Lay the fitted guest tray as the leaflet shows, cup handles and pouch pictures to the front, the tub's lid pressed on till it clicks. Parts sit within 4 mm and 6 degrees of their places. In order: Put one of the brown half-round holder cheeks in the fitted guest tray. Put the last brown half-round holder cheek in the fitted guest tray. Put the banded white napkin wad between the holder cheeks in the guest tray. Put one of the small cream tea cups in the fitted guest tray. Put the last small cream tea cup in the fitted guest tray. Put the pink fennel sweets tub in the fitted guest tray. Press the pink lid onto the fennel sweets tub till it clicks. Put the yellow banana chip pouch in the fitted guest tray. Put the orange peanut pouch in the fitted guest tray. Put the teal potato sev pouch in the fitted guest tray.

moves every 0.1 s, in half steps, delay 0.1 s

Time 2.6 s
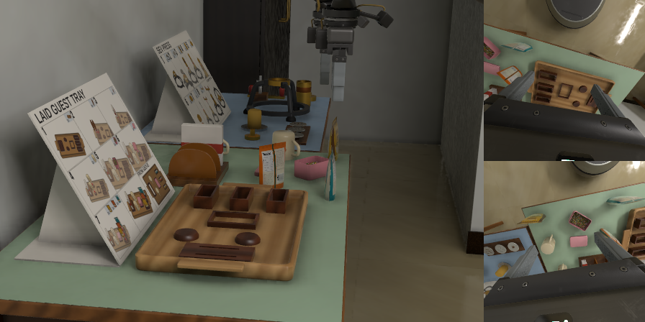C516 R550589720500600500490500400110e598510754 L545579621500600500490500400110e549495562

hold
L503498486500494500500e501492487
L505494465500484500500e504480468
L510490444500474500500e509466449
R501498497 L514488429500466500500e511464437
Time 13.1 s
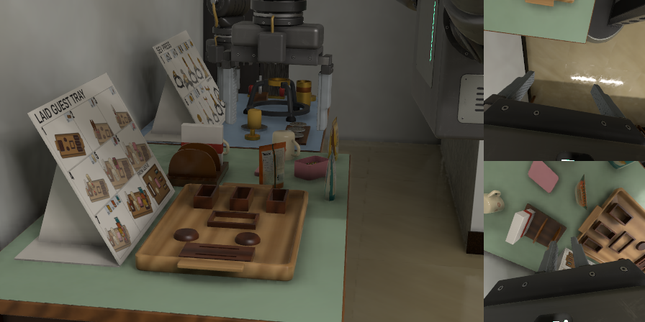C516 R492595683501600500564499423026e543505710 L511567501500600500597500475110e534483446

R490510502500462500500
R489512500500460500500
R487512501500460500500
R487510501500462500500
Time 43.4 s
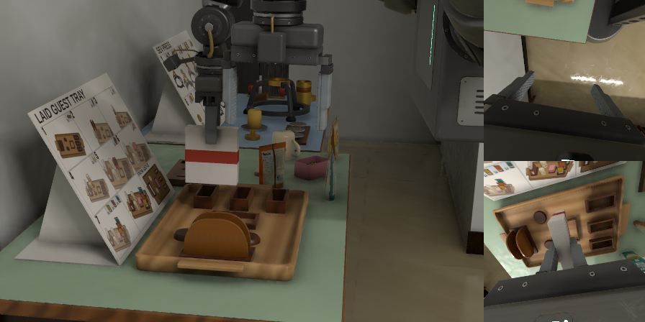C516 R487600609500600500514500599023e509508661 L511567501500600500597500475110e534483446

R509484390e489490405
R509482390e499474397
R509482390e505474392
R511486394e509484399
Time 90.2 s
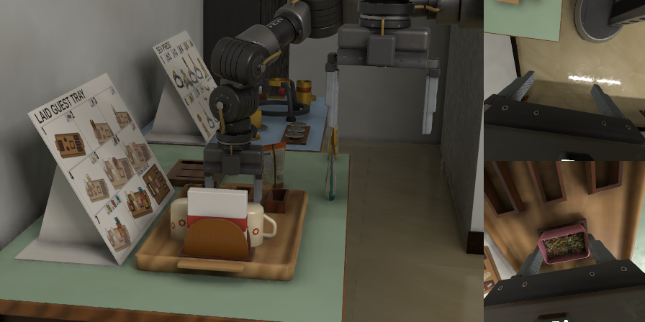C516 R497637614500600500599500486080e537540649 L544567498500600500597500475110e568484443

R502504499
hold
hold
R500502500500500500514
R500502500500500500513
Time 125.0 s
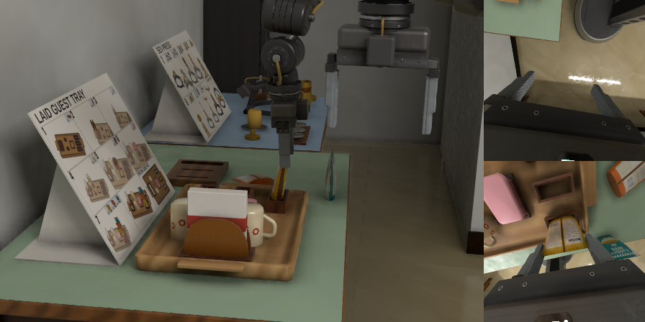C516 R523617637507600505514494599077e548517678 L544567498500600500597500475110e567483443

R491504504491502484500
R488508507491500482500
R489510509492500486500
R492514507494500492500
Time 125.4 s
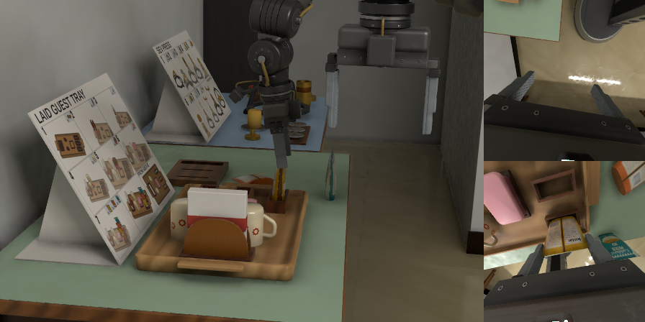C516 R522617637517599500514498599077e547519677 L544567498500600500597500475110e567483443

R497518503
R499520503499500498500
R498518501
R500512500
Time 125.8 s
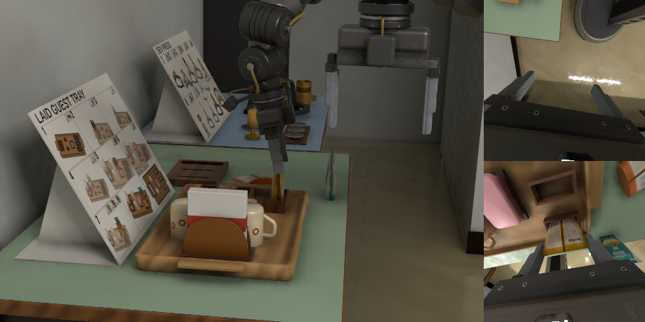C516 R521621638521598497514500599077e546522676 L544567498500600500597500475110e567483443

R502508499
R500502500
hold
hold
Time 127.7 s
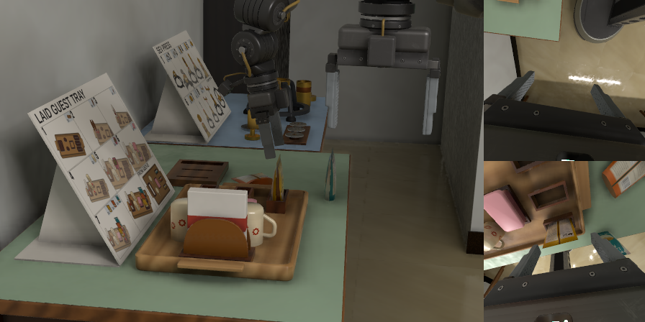C516 R517613643521598495523500597098e548518678 L544567498500600500597500475110e567483443

R486518571500538494500
R486518566498538494500
R487518568496538495500
R487518568496538495500
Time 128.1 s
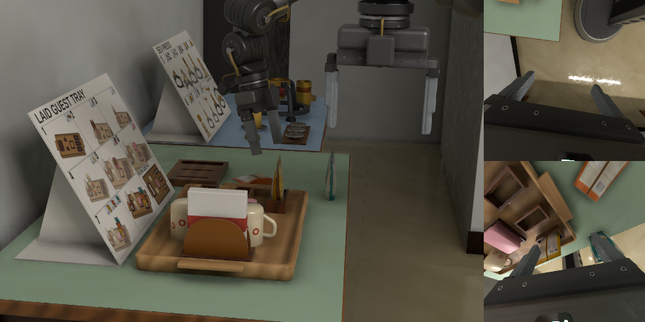C516 R514616657524596487548500588098e550521684 L544567498500600500597500475110e567483443

R485518569498538496500
R485518569498538494500
R484518567497538497500
R484518567497536497500
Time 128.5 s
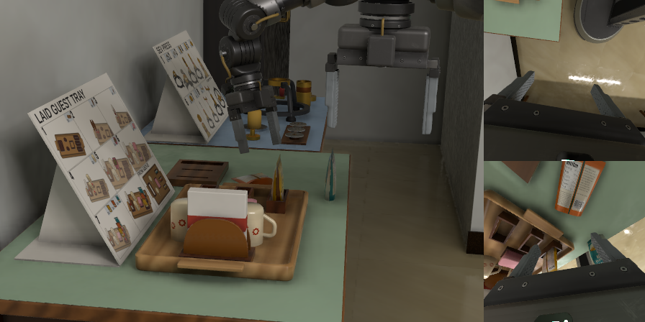C516 R511620671522595478570500572098e553527688 L544567498500600500597500475110e567483443

R482518568497538497500
R484518567497538497500
R482518568495538498500e489534485
R483518563495536498500e486540476
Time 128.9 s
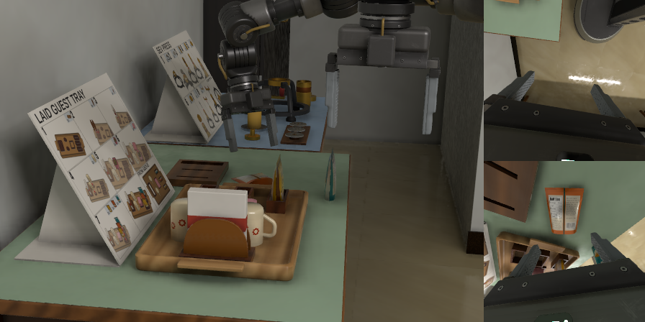C516 R508623685517594470587500550098e552533688 L544567498500600500597500475110e567483443

R488524546497528499500
R494530526497518499500
R498522512500510500500
R500514504500504500500
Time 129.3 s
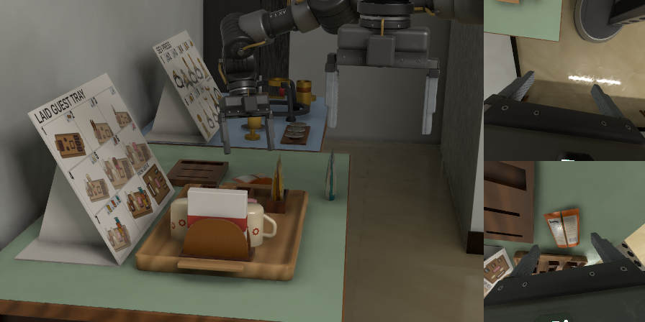C516 R505628694513593465594500534098e550541684 L544567498500600500597500475110e567483443

hold
hold
hold
R503522492
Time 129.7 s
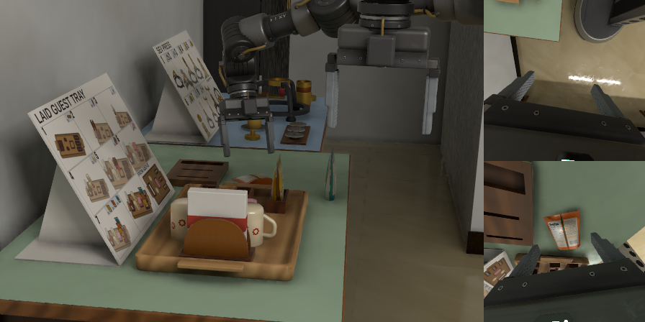C516 R505629694512593464594500533098e550543684 L544567498500600500597500475110e567483443

R507544486500502500500
R510552483
R508546484
R506542482
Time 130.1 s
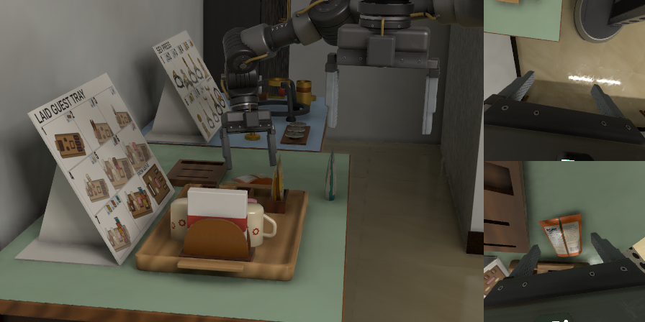C516 R507638691512593464595500532098e551548684 L544567498500600500597500475110e567483443

R505538485
R503522490
R501508497
hold
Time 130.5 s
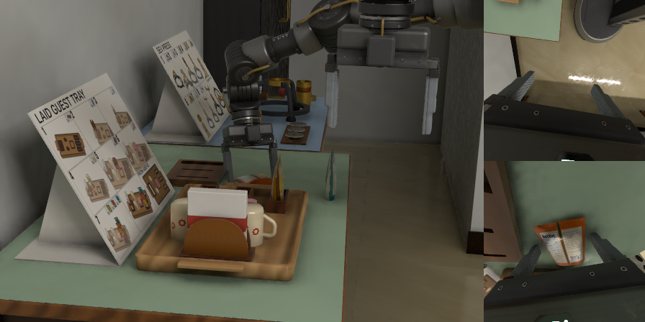C516 R508644689512593464595500532098e552552683 L544567498500600500597500475110e567483443

R500500500500500500495
hold
R500500500
R500500500500500500495
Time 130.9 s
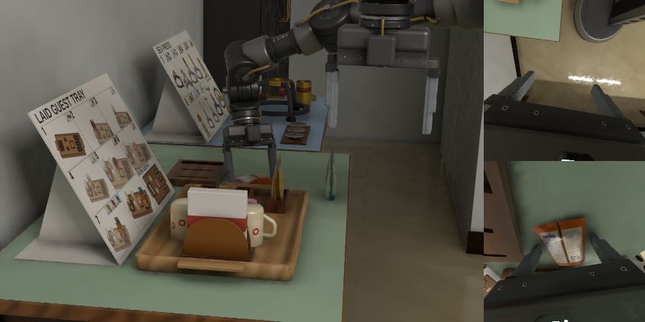C516 R508644689512593464595500532093e552552683 L544567498500600500597500475110e567483443

R500500500
R500500500500500500495
hold
R500500500500500500495
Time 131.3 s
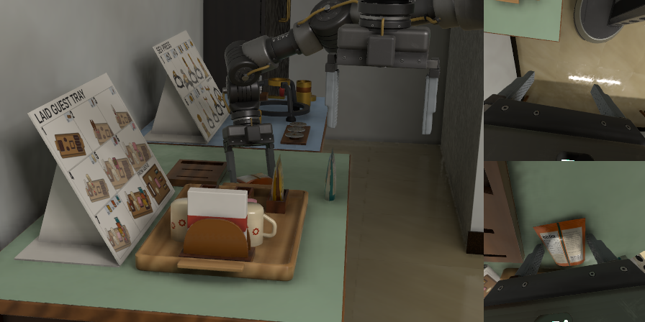C516 R507644689512593464595500532083e551552683 L544567498500600500597500475110e567483443

hold
R500500500500500500495
hold
R502498499500500500495
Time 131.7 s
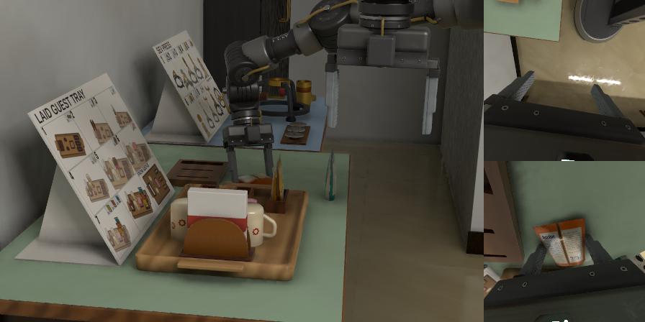C516 R507644689512593464595500532074e551553683 L544567498500600500597500475110e567483443

hold
R500500500500500500495
hold
R500500500
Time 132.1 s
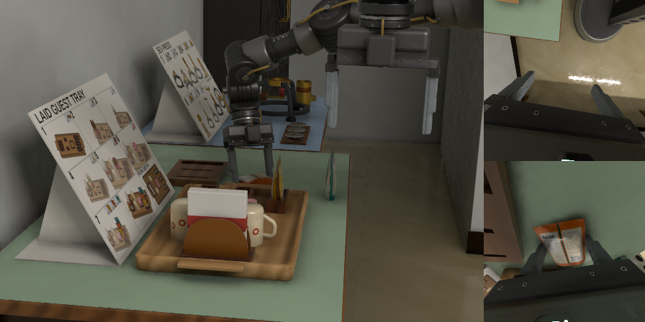C516 R508644689512593464595500532073e552552683 L544567498500600500597500475110e567483443

hold
hold
R500480500
R501462502
R502446510503496503500
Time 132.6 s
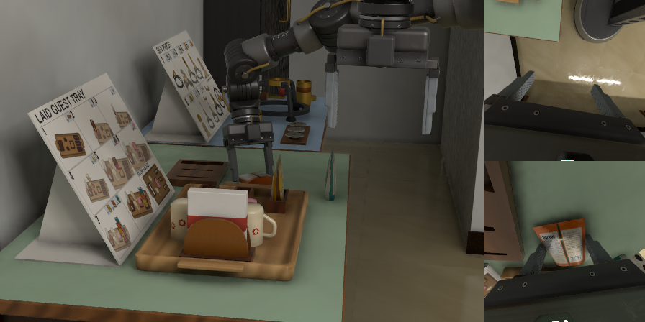C516 R507642689512593464595500532073e552552684 L544567498500600500597500475110e567483443

R506448519508490503500
R504460535516482507500
R506478545521474509500
R506490545523472510500
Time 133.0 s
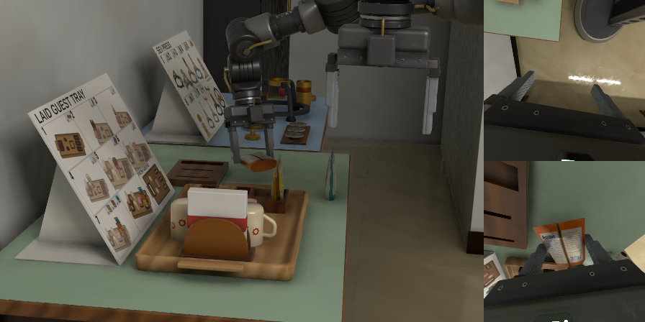C516 R508633694511596473591500541073e554542690 L544567498500600500597500475110e567483443

R504494535524472512500
R503494523523470514500
R500494511522470517500
R502496504520470518500
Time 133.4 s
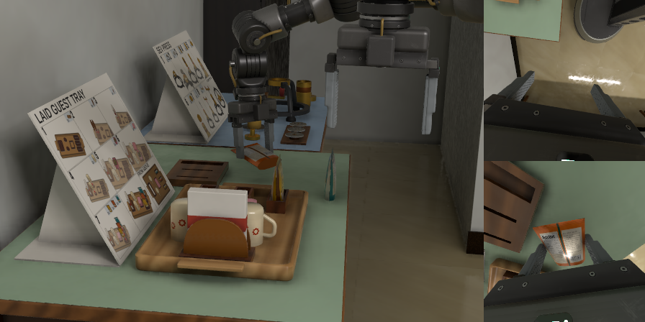C516 R509631701506599491581500559073e559536697 L544567498500600500597500475110e567483443

R500498500521472520500
R500498500519472520500
R497496499517470521500
R499496498516470519500
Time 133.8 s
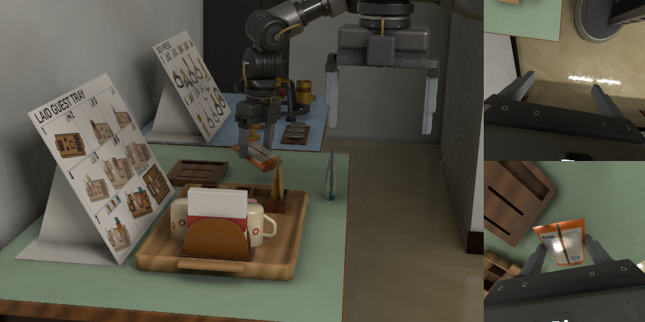C516 R509631701492600506566501575073e566532704 L544567498500600500597500475110e567483443

R499496498515472522500
R498496496514472523500e541504533
R498496496514470523500
R498496496512470523500
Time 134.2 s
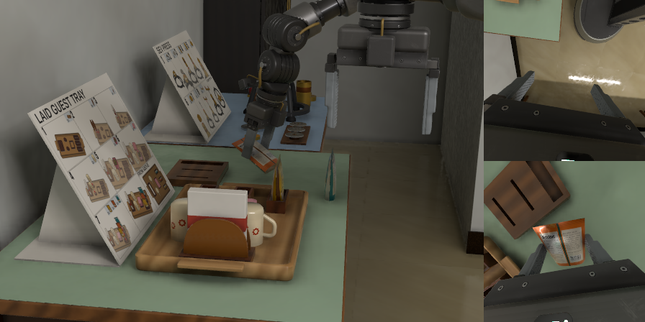C516 R508630700475596513549501587073e573531710 L544567498500600500597500475110e567483443

R498496494511472526500
R498496494509472527500
R497496493509470527500
R499494492507470527500
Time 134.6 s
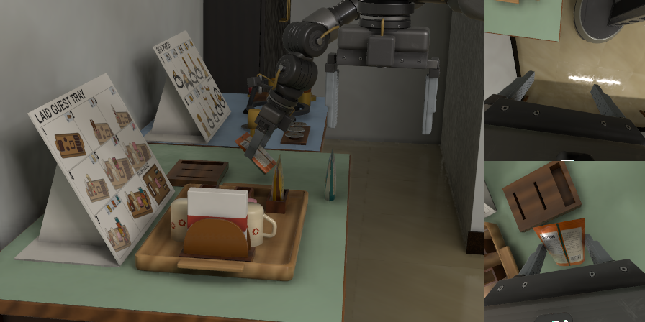C516 R508629699455589513530501595073e582533716 L544567498500600500597500475110e567483443

R499494492505470528500
R499494492502470527500
R498494490501470528500
R498494490501470528500e558532520
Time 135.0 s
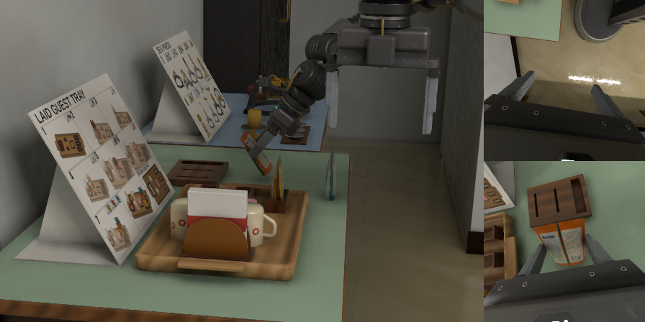C516 R507628697438578505509501600073e593537722 L544567498500600500597500475110e567483443

R500494489499470529500
R500492489497470529500
R502490488497470529500
R502492488494470528500
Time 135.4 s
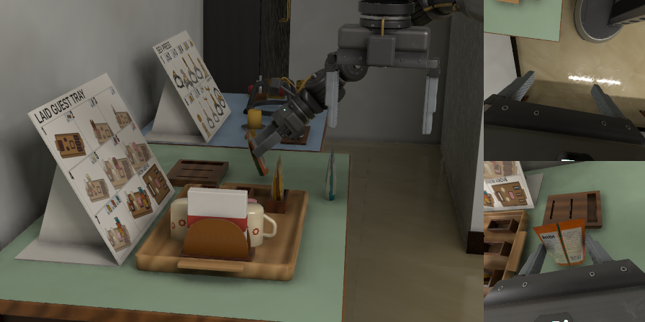C516 R507627695424564490487501599073e603542725 L544567498500600500597500475110e567483443

R502492488494470526500
R501492487492470527500
R503492486490470528500
R505492487489470526500
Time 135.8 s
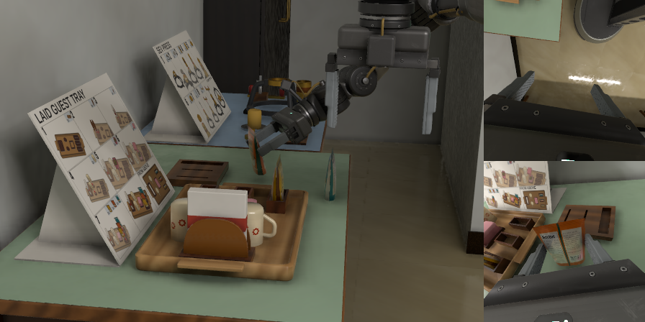C516 R507625693417548470467501594073e607546726 L544567498500600500597500475110e567483443

R504494488488472524500
R503506490490478519500
R503518492493484514500
R502518495497492508500
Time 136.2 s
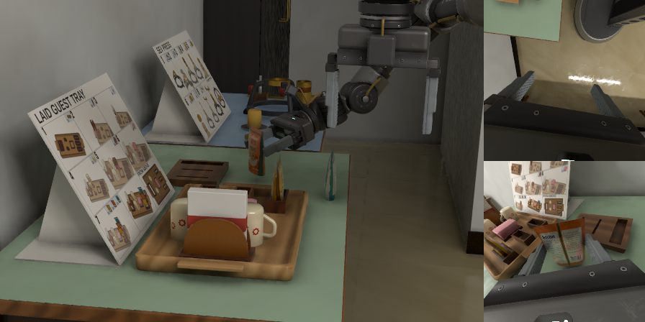C516 R508625690418532452450501586073e605552724 L544567498500600500597500475110e567483443

R501510497499496503500
hold
hold
R500510500
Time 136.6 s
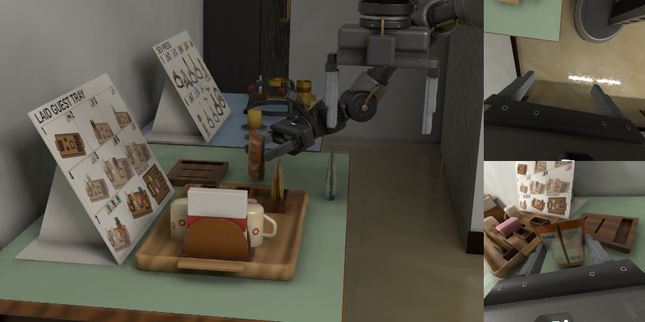C516 R508627690419530449447501585073e604556723 L544567498500600500597500475110e567483443

R503520501
R502520499
R500514500500500500526
hold
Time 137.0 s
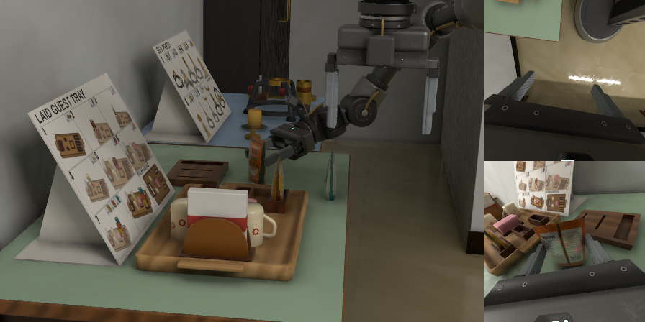C516 R509631690419530449447501585073e603558722 L544567498500600500597500475110e567483443

R500502500
hold
hold
hold
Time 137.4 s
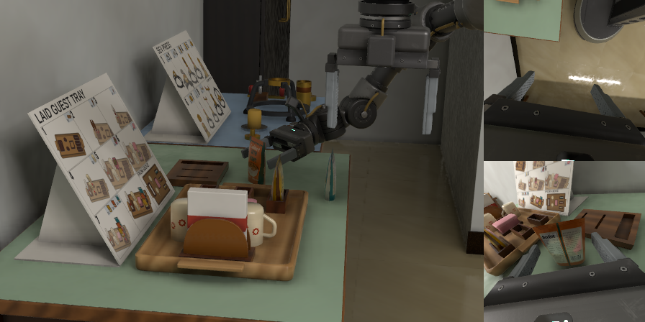C516 R509631690419530449447501585099e602559722 L544567498500600500597500475110e567483443

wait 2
R521492513
R538484523499502498500
R537470517502514495500
R522458500505524491500
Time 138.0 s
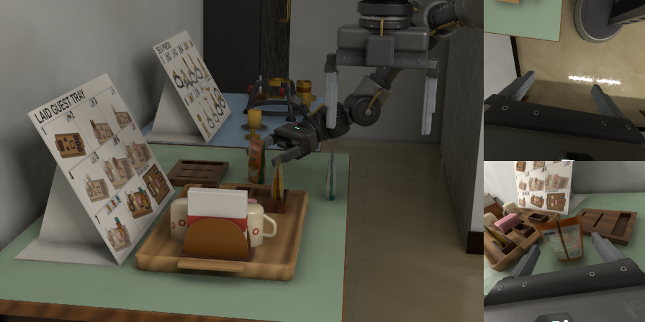C516 R512630693419530450448502585099e606556723 L543567498500600500597500475110e567483443

R505454485506530489500
R493458477505534487500
R488462475505536487500
R490466480503536486500
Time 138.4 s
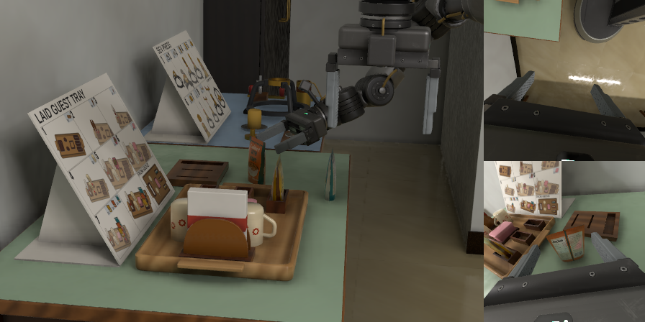C516 R514621691413538468466501594099e614548727 L544567498500600500597500475110e567483443

R492470486503536486500e489484500
R491472489503538486500e478484498
R492478490500538485500
R493484494500536485500
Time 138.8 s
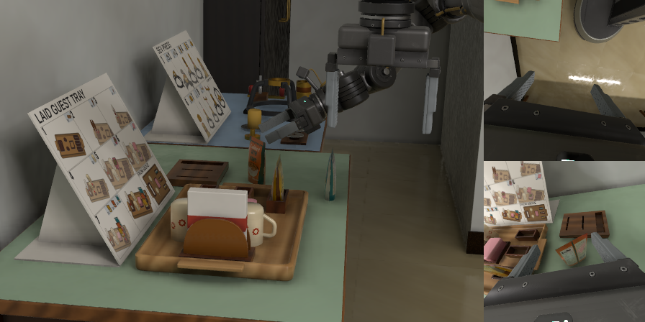C516 R512615687412547493492501600099e612544727 L544567498500600500597500475110e567483443

R495486498498536486500
R497488499498538486500
R499492503498536486500
R498496505497534486500
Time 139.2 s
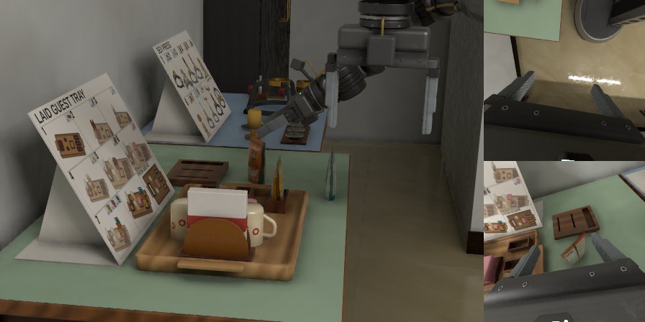C516 R512612686419556515519502598099e604542726 L544567498500600500597500475110e567483443

R499500507497534486500
R499500509497536486500
R500500511494538485500
R501500513494538485500e392466436
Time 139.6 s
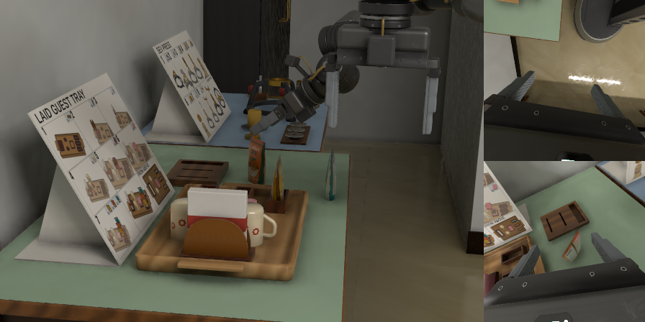C516 R512611687429563531541502591099e588538720 L544567498500600500597500475110e567483443

R503502512492540486500e401452432
R503500512492542486500e412448432
R504500509492540486500e426448435
R505502507490540487500e441448440
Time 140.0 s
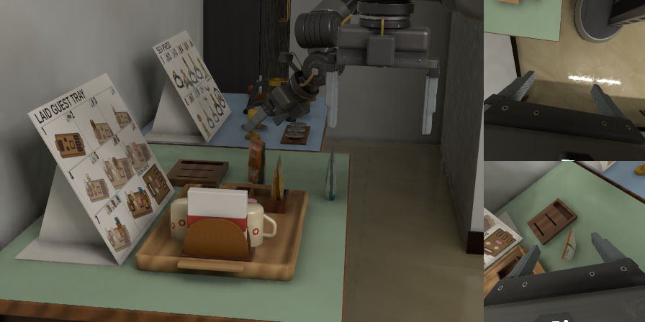C516 R512611689445571544564502577099e569529707 L544567498500600500597500475110e567483443

R505502507488540487500e455450447
R505502507489538489500e462452451
R504500505489538489500e470466458
R503498503488538492500
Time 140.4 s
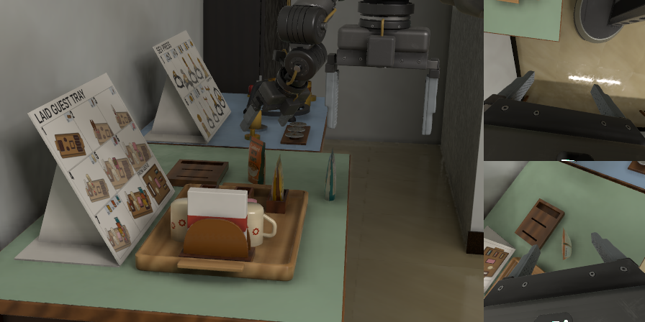C516 R512611690464578551582501557099e560519696 L544567498500600500597500475110e567483443

R503500503486538493500
R503500503486536493500e487484479
R503500501485536495500
R500496500486536497500e492488486
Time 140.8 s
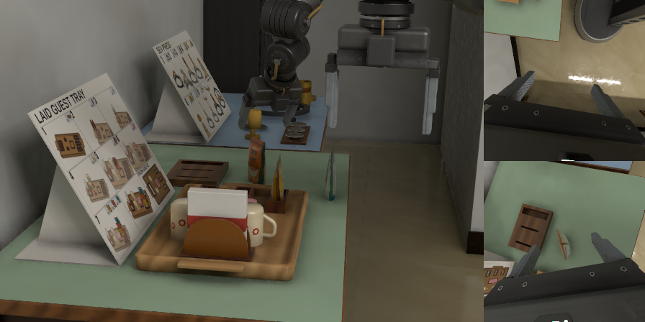C516 R513611691482584551594501533099e556516692 L544567498500600500597500475110e567483443

R502498499486536497500
R500498500486536497500
R501500502487538499500
R501498502485538500500e499498498
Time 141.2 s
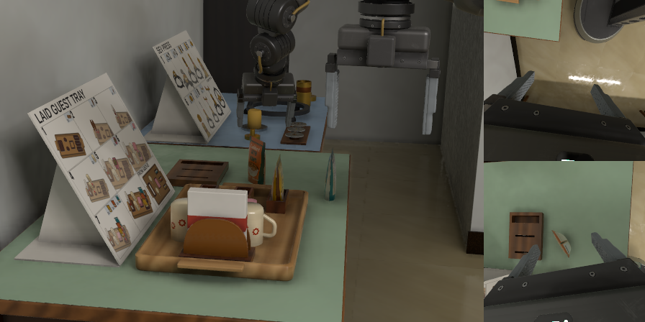C516 R513610691496589545600501507099e555515690 L544567498500600500597500475110e567483443

R500498500486536502500e498492494
R499498498486536502500
R499498498486536503500
R499498498486538503500
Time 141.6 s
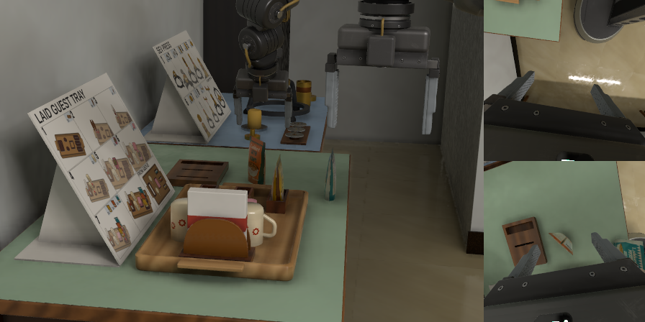C516 R513610691507594535598500480099e555515689 L544567498500600500597500475110e567483443

R498498501487536505500
R497498499485536506500
R497498499486536508500e511502515
R497498499488536507500
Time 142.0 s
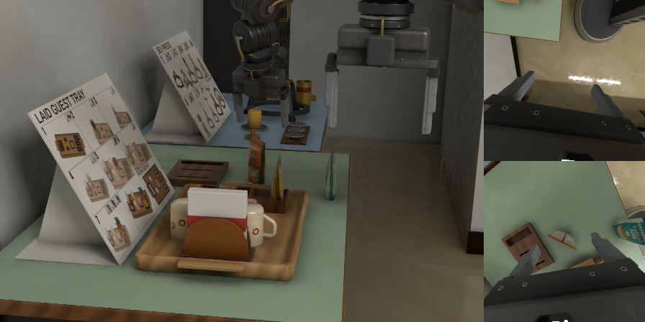C516 R512610691511597523589500455099e557517692 L544567498500600500597500475110e567483443

R496498500489538509500
R495498498489536509500
R494498500489536509500
R494498500489536511500
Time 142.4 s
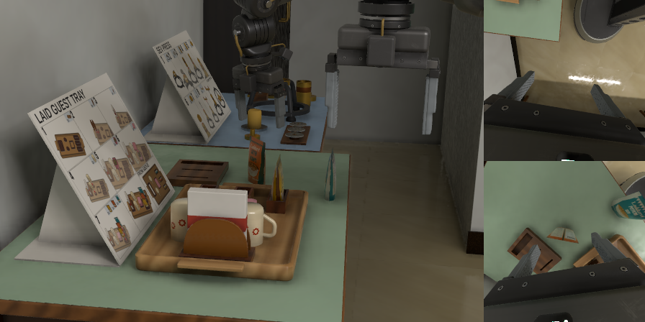C516 R511609690510599511574500433099e559518696 L544567498500600500597500475110e567483443

R496496500492536512500
R496496500492536512500
R494506500493532509500
R496520500494522507500
